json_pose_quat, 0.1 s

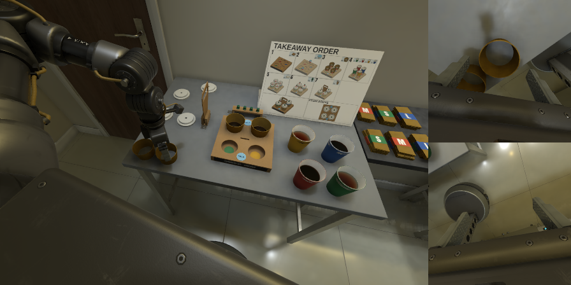R 338 -506 1060, 0 0 -100, 0 -100 0, 110. L 386 337 878, 1 0 -100, -70 -71 -1, 100. Base. Head 23 53. Camera 119 29 1378, 56 24 -80, 39 -92 0
{"right": {"position": [0.338, -0.506, 1.060], "rotation": [0.000, -1.000, 0.000, 0.000], "gripper": 0.110}, "left": {"position": [0.386, 0.337, 0.878], "rotation": [0.003, -0.925, 0.379, -0.002], "gripper": 0.100}, "base": [0.000, 0.000, 0.000], "head": [0.399, 0.919]}

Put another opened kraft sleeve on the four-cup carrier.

{"right": {"position": [0.339, -0.506, 1.060]}, "left": {"position": [0.388, 0.336, 0.854], "rotation": [0.001, -0.925, 0.379, 0.000]}}
